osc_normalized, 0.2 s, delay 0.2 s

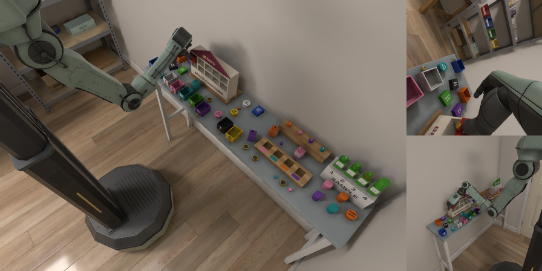R 665 145 160, 53 7 -85, -13 99 0, 38, tips 19 17 149, 19 96 150, 8 52 89, -13 48 79. Base. Camera 72 -767 1008, 34 44 -83, 77 -63 -2

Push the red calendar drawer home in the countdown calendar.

[0.032, 0.000, -0.002, 0.000, 0.000, 0.000, 0.33, 0.000, 0.000, 0.000, 0.000, 0.000, 0.000, 0.000, 0.000, 0.000, 0.000, 0.000, 0.000, 0.000, 0.000, 0.000]
